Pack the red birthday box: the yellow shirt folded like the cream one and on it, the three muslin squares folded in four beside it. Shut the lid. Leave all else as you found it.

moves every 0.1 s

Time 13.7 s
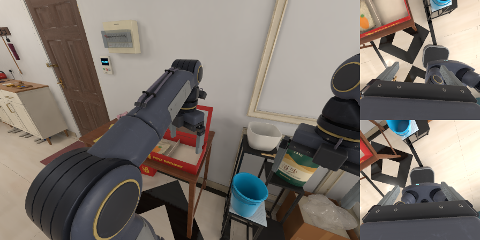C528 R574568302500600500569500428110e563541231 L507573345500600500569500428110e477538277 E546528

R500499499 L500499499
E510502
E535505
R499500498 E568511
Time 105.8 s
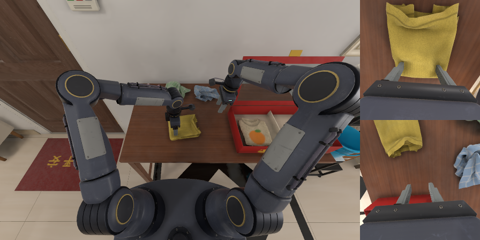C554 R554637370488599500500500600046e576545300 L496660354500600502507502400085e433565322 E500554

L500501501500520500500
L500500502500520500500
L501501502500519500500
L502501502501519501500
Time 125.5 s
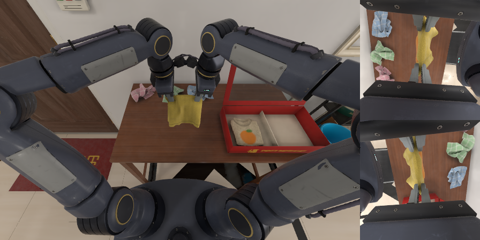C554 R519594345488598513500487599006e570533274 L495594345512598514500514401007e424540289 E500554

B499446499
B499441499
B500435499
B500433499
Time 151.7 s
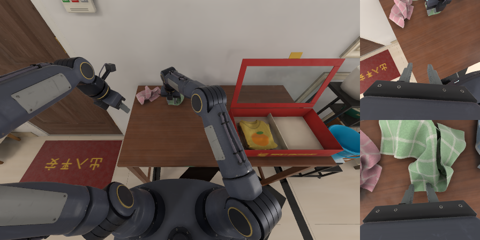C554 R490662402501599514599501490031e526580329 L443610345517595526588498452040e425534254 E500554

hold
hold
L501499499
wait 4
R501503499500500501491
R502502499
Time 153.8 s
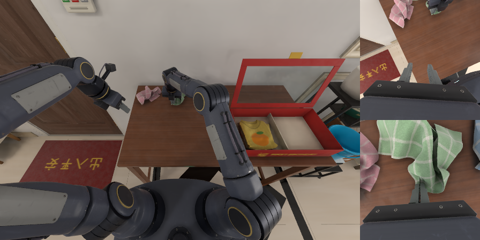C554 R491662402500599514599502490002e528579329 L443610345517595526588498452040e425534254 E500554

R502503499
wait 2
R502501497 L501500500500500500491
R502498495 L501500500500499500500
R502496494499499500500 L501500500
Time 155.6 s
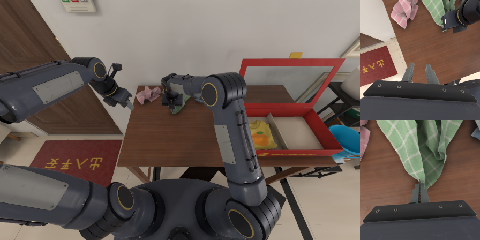C554 R493658380500600510600500494002e532561319 L446616353514596523592495462031e419537267 E500554

R503499465 L508510516498496500500
R503499465498499500500 L508511516498496500500
R503498466498499500500 L508510515498496500500
R503499467497499500500 L510510516499496501500
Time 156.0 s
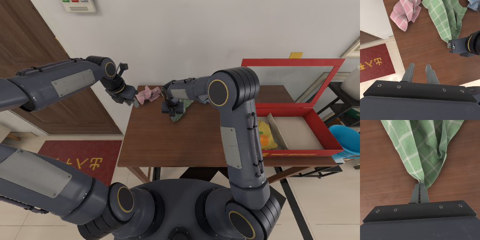C554 R494658366500600507600500495002e534554312 L449621360513597520595493468031e416540278 E500554

R503500468497499500500 L511511516499496501500
R503500469498499500500 L511511515498496500500
R502499470499498500500 L511511514498496500500
R503499472498498500500 L512510514498497501500
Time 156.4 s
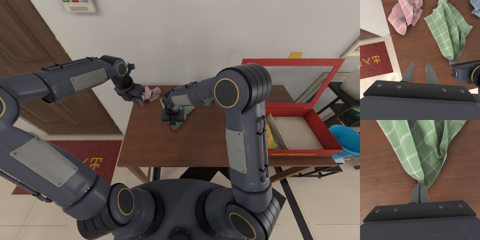C554 R495658352500600504600500497002e535548307 L453626367512598518596493474031e417544288 E500554

R502500474498499500500 L513510514499497501500
R502500476498499500500 L512509513499497501500
R502500478 L511508511499497500500
R502500480499499500500 L510508511499497500500
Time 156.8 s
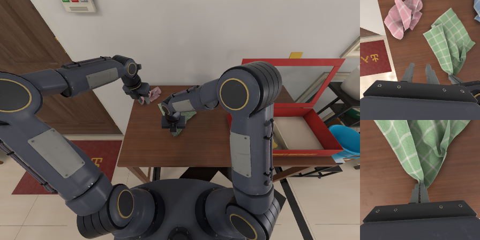C554 R495659342500600502600500499002e536545303 L458630373510598516597494478031e419548297 E500554

R502499482 L510508510499498500500
R502499484499499500500 L509507508499498501500
R502500484 L508505508
R502500485499500500500 L508505507500498500500
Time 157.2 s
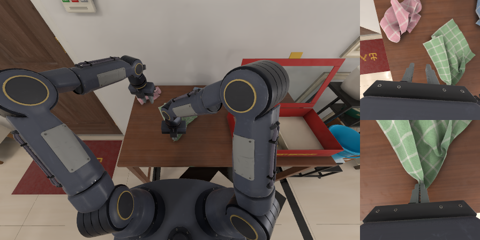C554 R496659335500600501600500500002e537543300 L461634378509599514598494481031e422551303 E500554

R501500488499500500500 L507505506500498500500
R501500492
L502500501500500500500
hold
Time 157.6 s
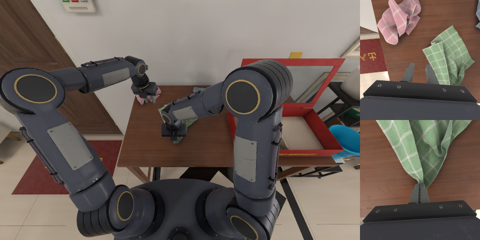C554 R496659332500600500600500500002e537542299 L463635379508599514598494483031e423552306 E500554

hold
L503500501499497500496
L507500504498495501500
L510501506498493501500
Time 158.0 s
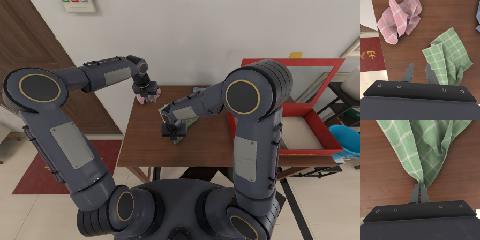C554 R496659332500600500600500500002e537542299 L465635381508599513599494487031e424553308 E500554

L510502507498491501500
L512506507497489501500
L513509507497487501500e512511517
L513513508496485501500
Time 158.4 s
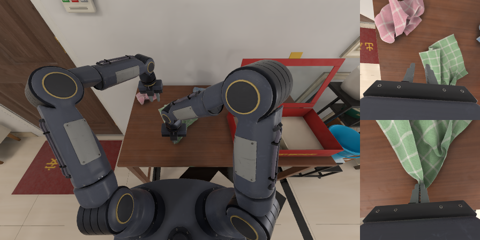C554 R496659332500600500600500500002e537542299 L469638384505599510600495503027e429556313 E500554

L512516508496484501500
L511520507496483501500
L508522504496484501500
L505522502496485501500
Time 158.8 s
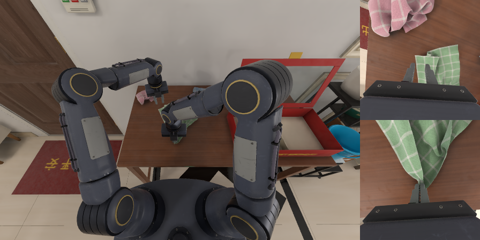C554 R496659332500600500600500500002e537542299 L473646387501600504596498528027e436562321 E500554

L503522501496486501500
L502521500498491501500
L501521499
L500519499500500500500
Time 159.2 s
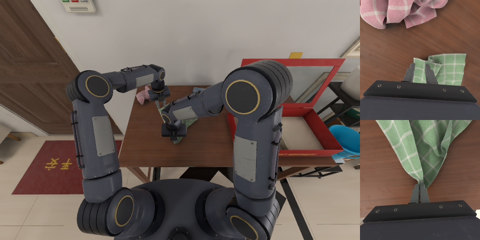C554 R496659332500600500600500500002e537542299 L474656388500600500591500541027e439567325 E500554

L500518499
L500510499
L500503499
hold
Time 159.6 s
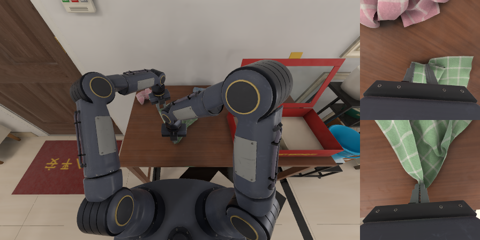C554 R496659332500600500600500500002e537542299 L474661388500600500591500540027e439569326 E500554

hold
L501500499
L501501499
L501502499
L500502499
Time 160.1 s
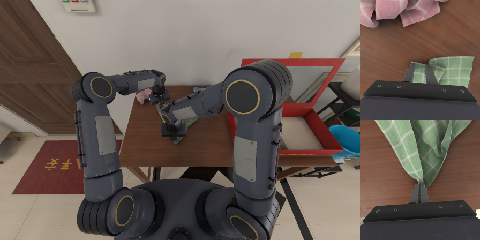C554 R496659332500600500600500500002e537542299 L474662388500600500592500540027e439569326 E500554

L500502499
L500503500
L500503499
L500503499
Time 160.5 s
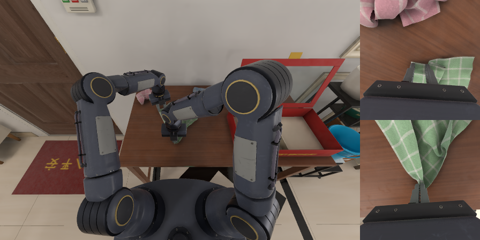C554 R496659332500600500600500500002e537542299 L474662388500600500592500540027e439569327 E500554

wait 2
L500503499500500501491
L501502499
L501502500
L501502500499500500492
